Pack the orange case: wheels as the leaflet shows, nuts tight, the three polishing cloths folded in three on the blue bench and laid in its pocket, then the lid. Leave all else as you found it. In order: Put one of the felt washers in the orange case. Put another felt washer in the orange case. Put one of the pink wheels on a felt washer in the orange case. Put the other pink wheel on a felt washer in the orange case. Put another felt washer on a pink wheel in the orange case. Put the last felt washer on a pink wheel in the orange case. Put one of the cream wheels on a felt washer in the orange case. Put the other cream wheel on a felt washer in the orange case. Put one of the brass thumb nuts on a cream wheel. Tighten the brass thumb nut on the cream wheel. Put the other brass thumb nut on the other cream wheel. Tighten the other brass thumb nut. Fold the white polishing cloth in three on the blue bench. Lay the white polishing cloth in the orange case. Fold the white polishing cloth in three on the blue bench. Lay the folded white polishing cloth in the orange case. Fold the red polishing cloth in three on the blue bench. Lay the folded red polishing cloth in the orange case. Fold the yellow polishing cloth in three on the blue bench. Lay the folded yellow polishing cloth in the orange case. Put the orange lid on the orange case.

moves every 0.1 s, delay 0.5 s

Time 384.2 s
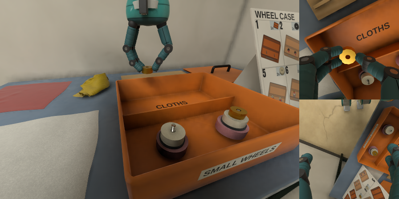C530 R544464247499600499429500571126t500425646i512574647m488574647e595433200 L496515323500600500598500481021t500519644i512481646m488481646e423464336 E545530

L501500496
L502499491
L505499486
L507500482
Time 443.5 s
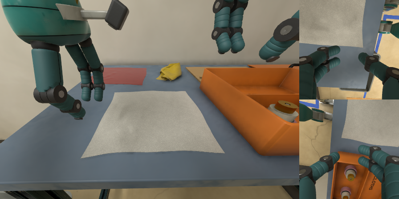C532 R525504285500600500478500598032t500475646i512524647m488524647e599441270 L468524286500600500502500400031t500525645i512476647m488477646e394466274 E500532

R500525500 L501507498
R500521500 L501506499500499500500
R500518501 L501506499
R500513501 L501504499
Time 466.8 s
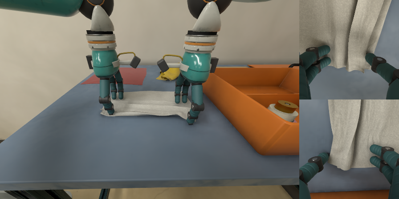C532 R519545309500600500497500600073t500454646i512543646m488545646e586465281 L469544316500600499502499400055t500534644i512462646m488462646e405477279 E500532

hold
Ri500500501
Ri500501500
L500502500t500502501i500499501m500499501
Ri500501500m500499500 L500502501t500510501i500491501m500491501
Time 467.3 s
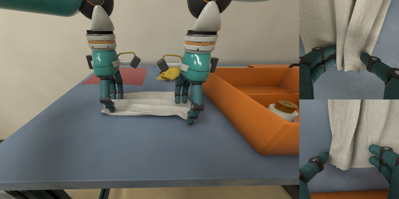C532 R519545309500600500497500600071t500454646i512542647m488543647e586465281 L469544316500600499502499400042t500528645i512470646m488470646e405477279 E500532

Ri500501500m500499500 L500502502t500519501i500483501m500483501
Ri500502500m500500501 L500503504t500521500i500480500m500480500
Rm500501500 L500503504i500482499m500482499
L499503504i500486499m500486499
L499503504i500490499m500489499
R500502500i500502500 L500502504500500500500i500493500
L500502504i500496500m500496500
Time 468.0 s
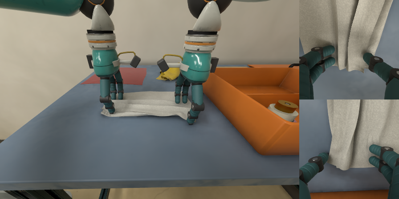C532 R519545309500600500497500600072t500454646i512543647m488543647e586465281 L469544316500600499502499400062t500541646i512461647m488461647e405477279 E500532

L499501504i500499500m500499500
Ri500501501 L499501503i500501500m500502500
L499501503i500502501m500503501
L500501504i500503501m500504501
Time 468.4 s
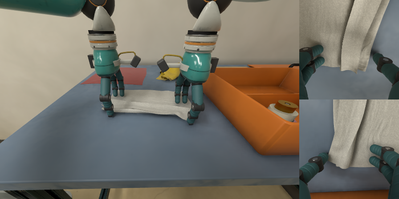C532 R519545309500600500497500600072t500454646i512544646m488544646e586465281 L469544318500600499502499400089t500551646i512446646m488445646e406477279 E500532

L500501504i500503501m500504501
Li500503500m500504500
Lm500503500
Ri500499500 L500502501i500502500m500503500
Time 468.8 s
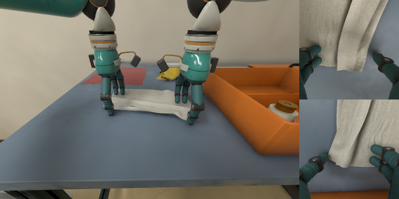C532 R519545309500600500497500600073t500454646i512545646m488544646e586465281 L469544319500600500502500400090t500552646i512444646m488443646e406477279 E500532

hold
hold
hold
R501500499t500508500i500492500m500491500 L500499499i500501501
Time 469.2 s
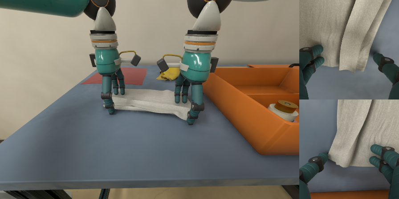C532 R519544309500600500497500600073t500454646i512545647m488544647e586465281 L469544320500600500502500400087t500552646i512448647m488448647e407477279 E500532

R501496499t500512500i500488500m500488500 L500496499m500502501
R500492500t500512500i500488500m500488500 L500492500500500500500i500501500m500501500
R499489500t500512500i500488500m500488500 L500489501
R500489501t500505500i500496500m500497500 L500488501m500499500
R501490502t500510498i500492499m500492499 L500489502i500499500
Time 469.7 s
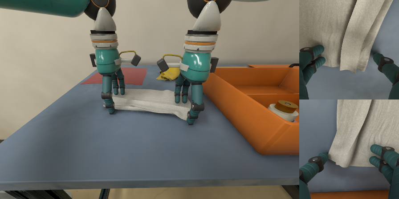C532 R519545309500600500497500600073t500454646i512545647m488544646e586465281 L469544321500600500502500400085t500552646i512449646m488449646e407477280 E500532

R501492503t500503500i500497500m500497500 L500491503
R500493504t500504500i500495500m500495500 L500494504
Rt500504499i500496499m500497499 L500497503
Rt500514496i500489497m500490497
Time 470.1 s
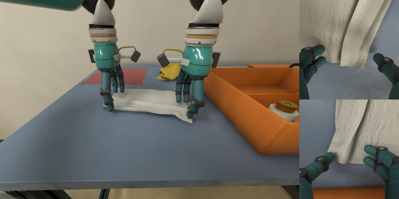C532 R519541308500600499497501600045t500469646i512531647m488530647e586463280 L469540320500600500502500400084t500552646i512450647m488451647e406475280 E500532

Rt500502500i500498500m500498500
Rt500506498i500494499m500494499
Rt500493503i500504502m500504502
Rt500494502i500503501
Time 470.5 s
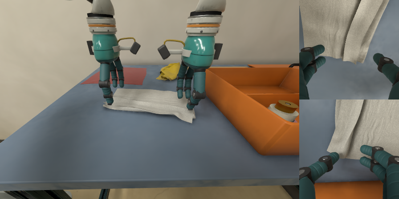C532 R519537310500600499497501600036t500474645i512527647m488526646e586462280 L469536322500600500502500400085t500552646i512450647m488450647e407473280 E500532

Lt500501500i500499500m500499500
Lt500507501i500493501m500493501
R500500500 Lt500513502i500485501m500485501
Lt500517501i500481500m500480500
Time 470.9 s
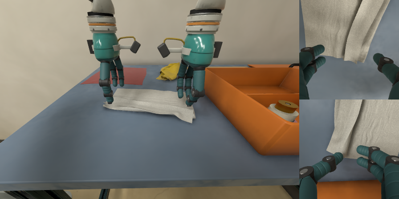C532 R519537310500600499497501600022t500481643i512520645m488520645e586462280 L469536322500600500502500400085t500552646i512450647m488450647e407473280 E500532

Lt500515500i500484499m500483499
Lt500509499i500490499
Lt500506498
hold
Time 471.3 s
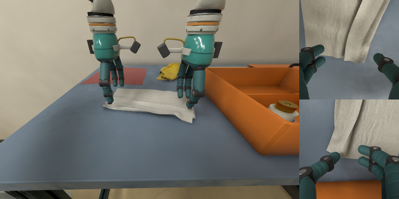C532 R519537310500600499497501600032t500475646i512524646m488524647e586462280 L469536322500600500502500400093t500556646i512446648m488446648e407473280 E500532

hold
R500500501 L500500501t500492500i500509500m500509500
R500500503 L500500502t500487500i500512500m500512500
R500500504 L500500503500501500500t500488500m500511499
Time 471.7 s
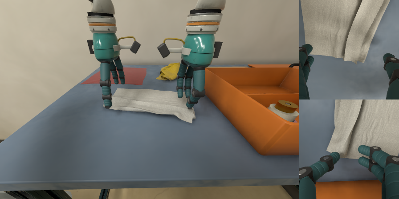C532 R519537310500600499497501600032t500475646i512524646m488524647e586462280 L469536322500600500502500400126t500572647i512428647m488427647e407473280 E500532

R500501505500501500500 L500500504t500491499i500510499m500510499
R500501506500502500500 L500500505500502500500t500494500i500510500m500511500
R500500507 L501501506t500495500i500511500m500512500
R500500508500502500500 L501501507499502500500t500494500i500511500m500512500
